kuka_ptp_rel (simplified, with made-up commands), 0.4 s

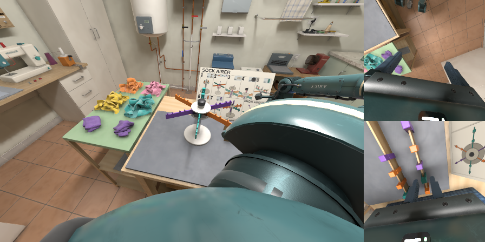R joints 66 121 -96 92 -77 63 -66, 132 -668 105, -1 0 -100, 55 -83 0, 29. L joints -26 142 59 87 -43 107 -138, 386 228 507, 0 0 -100, 0 100 0, 110. Torso joints 442. Base. Head -42 44. Camera 90 -55 543, 54 -48 -69, -67 -74 0

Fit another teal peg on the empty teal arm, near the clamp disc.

R: PTP_REL {A1 0.38, A2 -0.45, A3 -2.77, A4 -1.29, A5 0.58, A6 -2.22, A7 -3.60}
L: PTP_REL {A1 0.06, A2 0.01, A3 0.02, A4 0.06, A5 0.04, A6 0.01, A7 0.07}
